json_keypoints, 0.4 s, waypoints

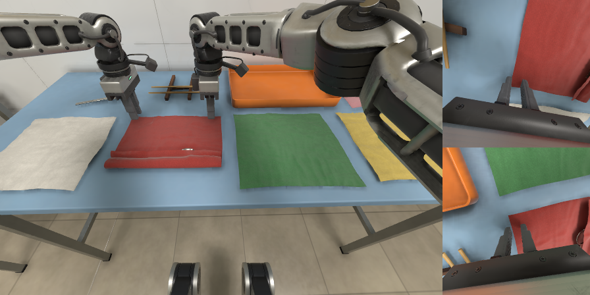R 542 31 26, -5 0 -100, -100 -3 5, 20. L 539 261 26, -5 0 -100, -100 -2 5, 20. Base. Head 0 49. Camera 118 0 344, 66 0 -75, 0 -100 0
{"right": {"points": [548.0, 31.0, 145.9, 562.0, 31.5, 25.1, 522.0, 30.4, 27.1]}, "left": {"points": [544.6, 260.7, 146.1, 518.9, 260.2, 27.2, 558.8, 261.2, 25.3]}, "base": [0.0, 0.0, 0.000], "head": [0.000, 0.849]}

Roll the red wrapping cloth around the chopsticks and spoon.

{"right": {"points": [548.2, 30.8, 129.8, 562.1, 31.4, 8.9, 522.2, 30.3, 11.0]}, "left": {"points": [545.7, 260.9, 129.8, 520.0, 260.4, 10.9, 560.0, 261.3, 8.9]}, "head": [-0.001, 0.850]}
